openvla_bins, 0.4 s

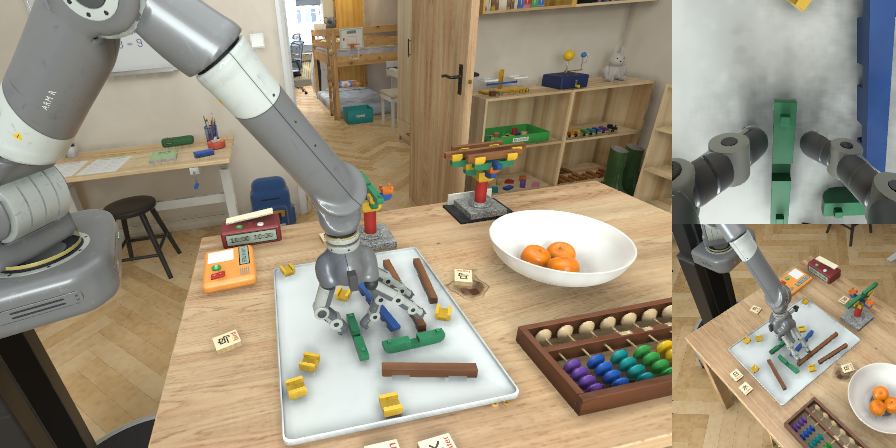R 34 191 770, 12 88 46, 97 -19 11, 24, tips 0 -25 176, 30 124 157, 0 23 178, -30 125 157. Base. Camera 552, -7 -89 -45

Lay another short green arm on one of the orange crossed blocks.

128 128 128 128 128 128 27 128 131 128 128 128 128 128 125 128 128 128 128 128 128 128
